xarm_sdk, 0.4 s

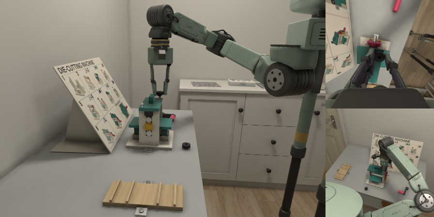R 644 23 952, -1 0 -100, -95 -31 1, 25. Base. Camera 452 811 1118, 21 -94 -28, -97 -23 2
arm.set_servo_cartesian([644.0, 23.1, 951.9, 179.6, 0.2, -71.9])
arm.set_gripper_position(180)
base.move(0.0, 0.0, 0.0)

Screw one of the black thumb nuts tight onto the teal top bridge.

arm.set_servo_cartesian([644.2, 22.5, 945.9, 179.6, 0.2, -71.9])
arm.set_gripper_position(124)
base.move(0.1, 0.0, 0.0)
